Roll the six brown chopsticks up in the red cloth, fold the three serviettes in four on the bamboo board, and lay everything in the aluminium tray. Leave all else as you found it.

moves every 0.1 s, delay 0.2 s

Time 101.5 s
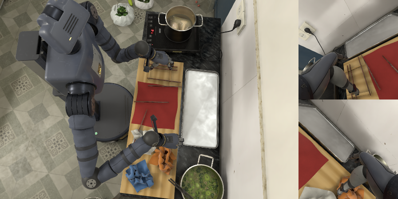C572 R530784288500600500600500506096t515488623i521606624m504606625r487607622l472604602e439746241 L518769387500600500400500494096t515512623i521394624m504394625r487393622l472396602e454783415

hold
B495500497
B484500488
B469501477
B456501466
R495497498 B447502461
R497498499 B444502459
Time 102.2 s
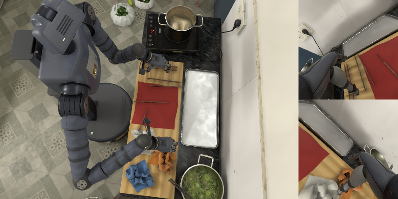C572 R518785282499600500600501501096t515488623i521606624m504606625r487607622l472604602e428746240 L511770381499600500400499499096t515512623i521394624m504394625r487393622l472396602e449783413

L500500500 B447502461
B454501467
R502501501 B466501476
B481500486
R504502501 L503502501
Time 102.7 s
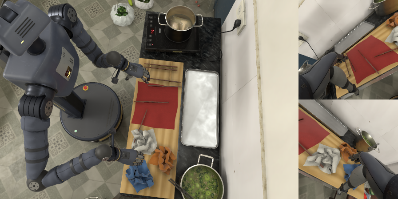C572 R476784268501600500599499488096t515488623i521606624m504606625r487607622l472604602e381746239 L483769367500600500401500513096t515512623i521394624m504394625r487393622l472396602e427783407

hold
L503501501
R499499500
hold
hold
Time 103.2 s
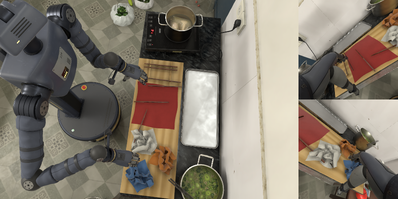C572 R473784267500600500599500486096t515488623i521606624m504606625r487607622l472604602e374746239 L481769366499600500401499514096t515512623i521394624m504394625r487393622l472396602e423783406

hold
hold
hold
hold
Lm500501500
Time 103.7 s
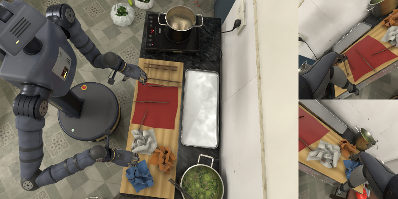C572 R472784267500600500599500486096t515488623i521606624m504606625r487607622l472604602e374746239 L481769366500600500401500514096t515512623i521394624m504394625r487393622l472396602e424783406

Li498500500m500515500r500508501l500501501
Li496500500m500547485r500538496l502520507
Li495500500m501555465r502563471l505552498
Lm502542453r502554450l507562471
Li498500500m502518464r502527451l505541452
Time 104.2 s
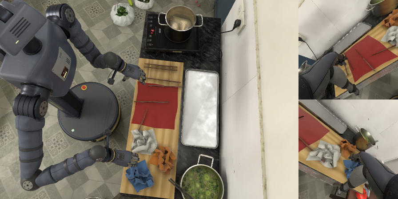C572 R472784267500600500599500486096t515488623i521606624m504606625r487607622l472604602e374746239 L481769366500600500401500514093t515512623i519394624m504414624r487407623l472401605e424783406

Lr501505473l502514464
Ll500500482
Lr500499497
L501501499500502500500t500492501i500508501
L503503498500505500500t500488501i500511501e504500508
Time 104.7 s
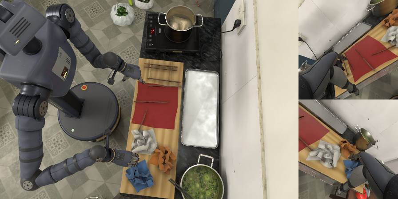C572 R472784267500600500599500486096t515488623i521606624m504606625r487607622l472604602e374746239 L481769366500600500401500514071t515512623i516395624m506457575r490460568l478462563e424783406

L505506497500508500500t500487501i500513501e507500516
L507509496500512500500t500489497i499513491e510500521
L508510495500514500500t500489491i500514486e512499524
L508510494499514500500t501487483i501512484e513498526
L508510494499515500500t500491485i501510490e513496526
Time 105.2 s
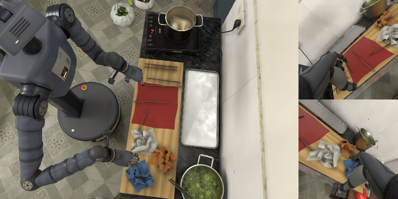C572 R472784267500600500599500486096t515488623i521606624m504606625r487607622l472604602e374746239 L483772364500600501404500529045t515496623i515414621m506457575r490460566l478461560e426783412

L509511494500515500500t500489491i501510496e514495526
L509511494500515500500t500489497i501509499e514493526
L508511495499515500500t502489499i501505500e514492525
L508510495499514500500t502491499i501505500e514491524
L508510494499514500500t501494500i501505500e512491519
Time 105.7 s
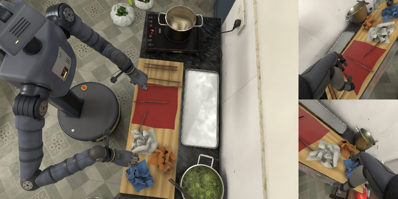C572 R472784267500600500599500486096t515488623i521606624m504606625r487607622l472604602e374746239 L488778361500600501416499554019t516478607i517431608m506457575r490460566l478461560e434780425

L509510494499515500500t499502500i500502499l501500499
L508511494500515500500t499499498i501509497m500500498r500500498l501499498
L508510494500514500500t500499500i500501500m500499500r501500500l500500499
L509510494499514499500
L509511495499515499500t501495499i500503499m500500499r500500499
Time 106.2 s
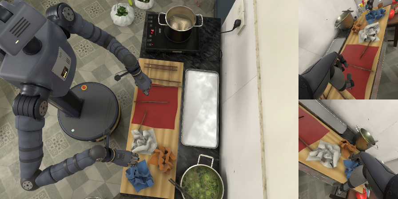C572 R472784267500600500599500486096t515488623i521606624m504606625r487607622l472604602e374746239 L492784358500600501434499575009t517472606i518439606m506457573r490459565l479461559e440776434

L508511495500515500500t500499500i499499500m500500501r500500501
L508510494500514500500i500499501
L508510494499514500500t500502501m500500501r500500501
L508510494499515500500
L509510494500515500500
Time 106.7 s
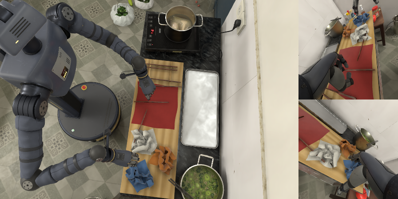C572 R472784267500600500599500486096t515488623i521606624m504606625r487607622l472604602e374746239 L497790355500600500456500590007t517469606i518437608m506456575r490460566l478461559e444773435

L509511494500514500500
L508511494500514500500
L508510494500515500500
L508510494499515500500
L508509495499513499500
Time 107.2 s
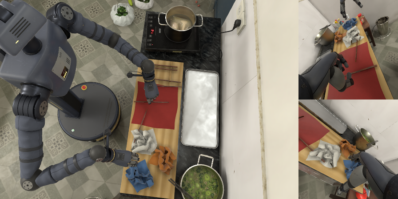C572 R472784267500600500599500486096t515488623i521606624m504606625r487607622l472604602e374746239 L501795351500600500483500599008t517470606i518437608m506457574r490460566l478461559e449769432

L506507496500510499500
L503504498500506500500
hold
L500500500
hold
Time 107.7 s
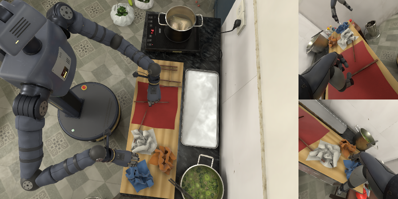C572 R472784267500600500599500486096t515488623i521606624m504606625r487607622l472604602e374746239 L504799349500600500502500600008t517470606i518437608m506457574r490460566l478461559e454766428

hold
L500503500
L500507500
L500511500
L500514501
L500516501
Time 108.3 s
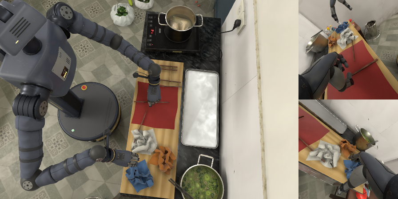C572 R472784267500600500599500486096t515488623i521606624m504606625r487607622l472604602e374746239 L505801349500600500501500600008t517470606i518437608m506457574r490460566l478461559e453766428

L500516500
L500516500
L501515500
L500512500
L500509500
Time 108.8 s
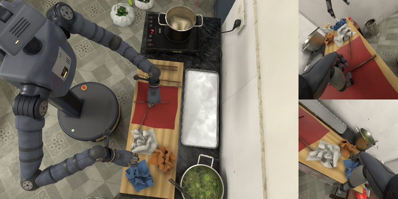C572 R472784267500600500599500486096t515488623i521606624m504606625r487607622l472604602e374746239 L505810349500600500501500600008t517470606i518437608m506457574r490460566l478461559e451768427

hold
hold
hold
L500502501
hold
L500502501
